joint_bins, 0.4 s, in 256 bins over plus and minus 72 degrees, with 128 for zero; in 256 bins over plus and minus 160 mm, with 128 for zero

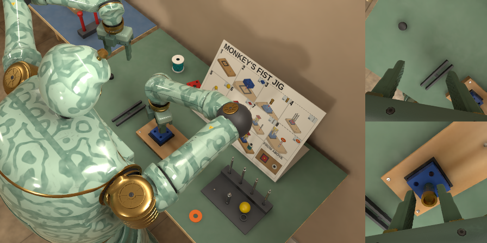R joints 104 7 -109 108 115 -82 146, 356 27 79, 0 2 -100, -39 -92 -2, 34. L joints 131 63 -119 122 -108 101 -128, 399 294 198, 0 1 -100, 48 -88 0, 66. Torso joints 334. Base. Camera -83 -549 1158, 39 41 -83, 73 -68 1

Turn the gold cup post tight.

122 129 134 127 128 119 90 80 128 128 128 128 128 128 128 153 128 128 128 128
